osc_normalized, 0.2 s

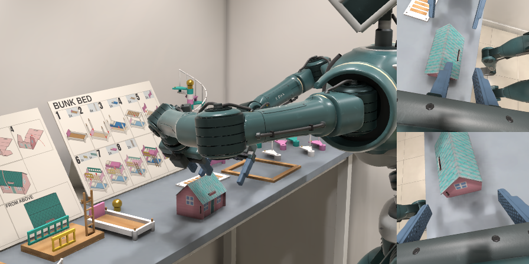R 437 -48 868, 14 69 -71, 98 -18 2, 110. L 425 124 939, -11 -70 -71, -99 17 -1, 34. Base. Camera -176 1537 1409, 38 -89 -24, -92 -39 0

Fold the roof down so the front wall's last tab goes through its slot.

[-0.027, -0.146, 0.209, 0.000, 0.000, 0.000, -1.00, 0.053, 0.157, 0.119, -0.001, 0.009, -0.002, -0.27, 0.000, 0.000, 0.000]
